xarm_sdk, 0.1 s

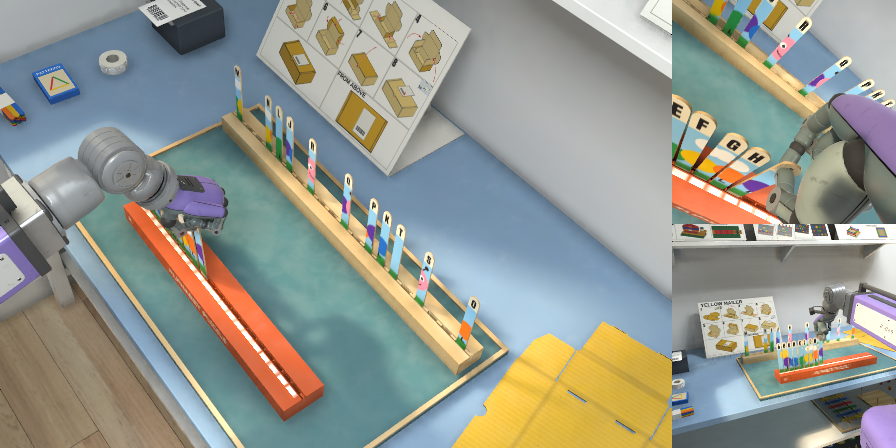R 609 181 145, -5 -4 -100, 99 15 -6, 0, tips 17 40 103, 20 51 102, 7 32 71, -8 28 65, -17 31 57. Base. Camera 464 -601 1101, 27 58 -77, 92 -38 4
arm.set_servo_cartesian([608.7, 181.3, 145.1, -176.7, 1.9, 98.7])
arm.set_gripper_position(0)
arm.move_thumb(17.5, 40.3, 103.0)
arm.move_index(20.1, 51.2, 101.7)
arm.move_middle(7.1, 32.1, 70.9)
arm.move_ring(-7.8, 28.1, 65.1)
arm.move_little(-16.9, 30.6, 56.9)
base.move(0.0, 0.0, 0.0)

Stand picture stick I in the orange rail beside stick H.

arm.set_servo_cartesian([608.5, 181.6, 139.3, -176.7, 1.9, 98.7])
arm.move_thumb(19.9, 55.5, 92.1)
arm.move_index(23.3, 38.1, 90.8)
arm.move_middle(7.0, 31.9, 71.5)
arm.move_ring(-7.9, 28.1, 63.8)
arm.move_little(-16.3, 30.3, 58.3)
base.move(0.0, -0.2, 0.0)
